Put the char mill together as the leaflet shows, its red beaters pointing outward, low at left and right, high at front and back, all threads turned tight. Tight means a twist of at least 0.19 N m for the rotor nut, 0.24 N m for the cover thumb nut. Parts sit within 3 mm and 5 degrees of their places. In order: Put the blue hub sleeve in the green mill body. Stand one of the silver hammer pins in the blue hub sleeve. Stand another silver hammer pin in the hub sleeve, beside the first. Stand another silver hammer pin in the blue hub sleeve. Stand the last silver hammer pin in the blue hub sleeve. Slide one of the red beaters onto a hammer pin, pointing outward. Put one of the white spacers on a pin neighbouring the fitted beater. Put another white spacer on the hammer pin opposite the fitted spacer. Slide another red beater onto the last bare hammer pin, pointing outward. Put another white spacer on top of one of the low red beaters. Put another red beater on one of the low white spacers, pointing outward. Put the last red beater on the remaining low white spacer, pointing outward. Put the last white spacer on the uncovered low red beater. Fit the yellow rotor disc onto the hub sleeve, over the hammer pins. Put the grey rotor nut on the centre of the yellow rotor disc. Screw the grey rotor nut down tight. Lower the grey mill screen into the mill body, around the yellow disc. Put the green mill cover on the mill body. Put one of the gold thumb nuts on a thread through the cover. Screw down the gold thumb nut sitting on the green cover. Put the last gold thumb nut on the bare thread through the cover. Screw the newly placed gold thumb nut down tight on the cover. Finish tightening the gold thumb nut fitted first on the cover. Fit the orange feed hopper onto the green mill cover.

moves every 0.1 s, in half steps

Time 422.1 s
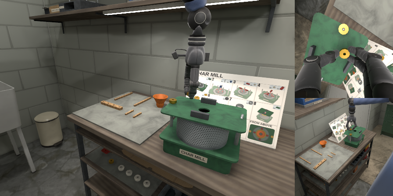C520 R546550402499600500516500599022t500476676i515520678m485521677e497438307

R589500419e504514479
R588500423499502497500e504516487
R581500427e504514493
R571500435
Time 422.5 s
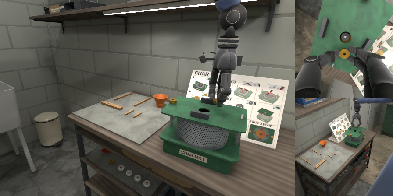C520 R566551385499600500517500599022t500476676i515520678m485521677e497440302

R562500444
R549500455
R535502466499502497500
R523500476
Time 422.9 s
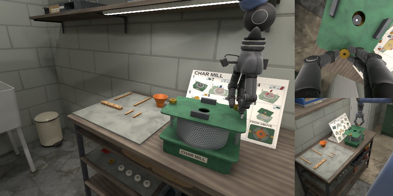C520 R578552375500600500517500598022t500476676i515520678m485521677e498443302

R513498487
R505498494
hold
hold
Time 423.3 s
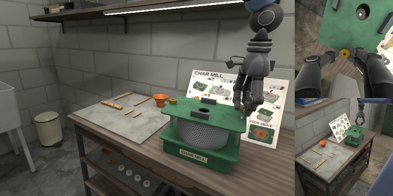C520 R581553373500600500518500598022t500476676i515520678m485521677e498443302

hold
hold
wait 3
R496500503501500503500
R498504504
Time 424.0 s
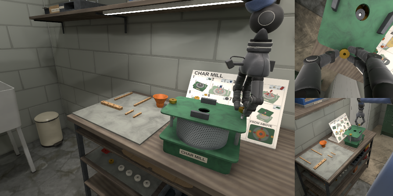C520 R581553373499600500518500598022t500476676i515520678m485521677e498444302

R498506504501500503500
R497508501
R496508498
R495508497
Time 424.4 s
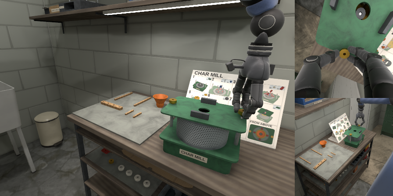C520 R581555373498600501518500598022t500476676i515520678m485521677e499445304

R496506500
R497504501
hold
R496496500500506500500e501504516
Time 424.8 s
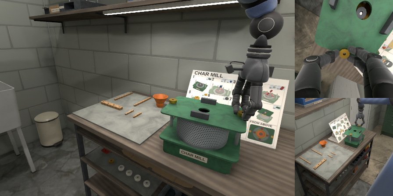C520 R581557373498600501518500598022t500476676i515520678m485520677e499446304

R496498500500538500500e502510510
R496498500500572500500
R496498500500588500500
R496498500501590498500
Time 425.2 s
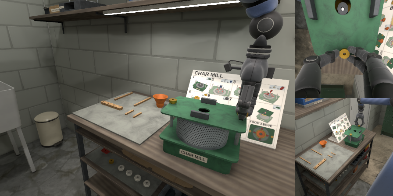C520 R580557373499600501566500576022t500476676i515520677m485520677e499449302

R496496500501590498500e505526498
R496498500502590501500
R495498502502590501500
R496496500500590500500e504522506
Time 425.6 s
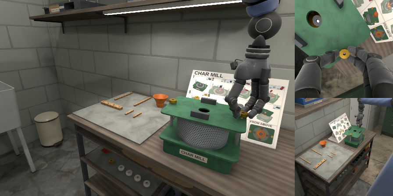C520 R580557374500600502599500517022t500476676i515520678m485520677e500453299

R496498500500590500500
R495496502500584500500
R496496500500552500500
R496498500500518500500
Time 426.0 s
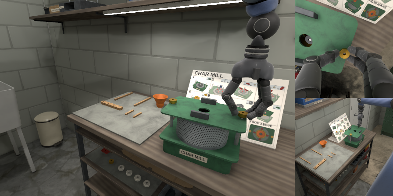C520 R580557374501600501595500469021t500476676i515520678m485520677e500456298

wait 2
Rt500506499i500494499m500496499
Rt500502500i500498500m500499500
Rt500499500i500501500m500501500
Rt500498500i500502500m500502500
Rt500497500i500503500m500503500
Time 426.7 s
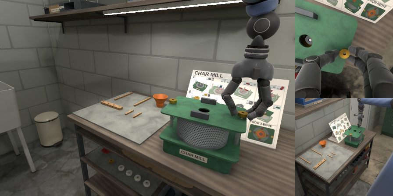C520 R580557374501600501595500469025t500474676i515523678m485522677e500456298

Rt500496500i500504500m500504500
Rt500493500i500509499m500508500
Rt500495500i500508500
hold
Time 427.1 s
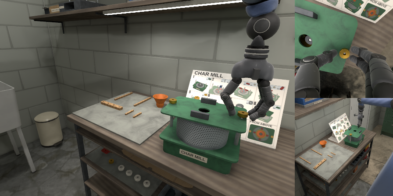C520 R580557374501600501595500469039t500468676i515530678m485530677e500456298

Rt500499500
R498496495e500500509
R503494468t500499500m500501501e499486497
R511490443497500501500e497482492
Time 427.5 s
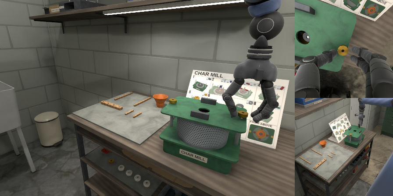C520 R581557369501600501595500469042t500467676i515532678m485531678e500454297

R527492451
R535496479
R512500508
R483498525
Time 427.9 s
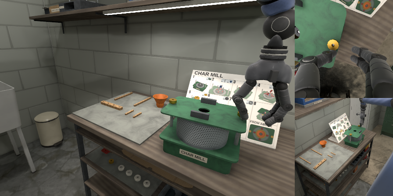C520 R586557366500600500595500469041t500468676i515532678m485532678e500454299

R475496537
R485494548t500498501
R506496550
R524498541t500504500
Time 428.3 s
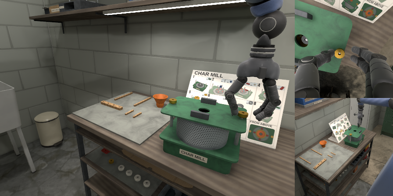C520 R585557375500600500595500469048t500462678i515532678m485531678e500454305

R537500525t500506499
R536498509t500508499
R503494508
R467492508t500508498e500494487
